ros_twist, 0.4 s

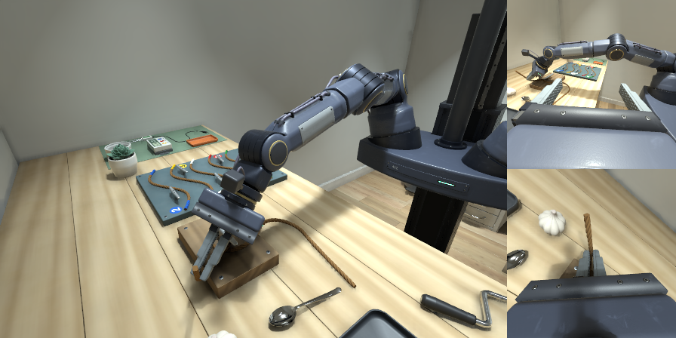R 850 -95 855, 70 10 -71, 47 -81 36, 6. L 454 178 1037, 13 -99 -7, -99 -13 2, 110. Camera 978 198 1186, -57 -69 -44, -76 65 -3

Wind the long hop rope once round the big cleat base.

right_twist: {linear: {x: -0.002, y: -0.004, z: 0.000}, angular: {x: 0.00, y: 0.00, z: 0.00}}
right_gripper: {position: 0.000}
left_twist: {linear: {x: 0.000, y: 0.000, z: 0.000}, angular: {x: 0.00, y: 0.00, z: 0.00}}
left_gripper: {position: 0.110}
